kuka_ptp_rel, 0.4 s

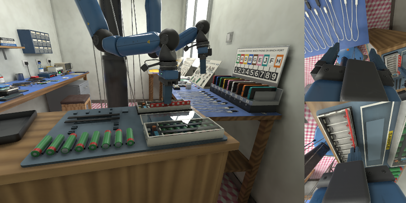R joints -30 20 75 1 -94 -42, 498 27 921, 1 2 -100, 95 -32 0, 3. L joints 26 -6 123 0 -109 15, 380 360 1007, 13 6 -99, 65 -76 4, 94. Torso joints 816. Base. Camera 926 -296 1102, -81 48 -33, 51 86 1

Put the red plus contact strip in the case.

R: PTP_REL {A1 -0.27, A2 1.05, A3 -3.64, A4 -0.85, A5 1.57, A6 0.19}
R: GRIP(0.0)
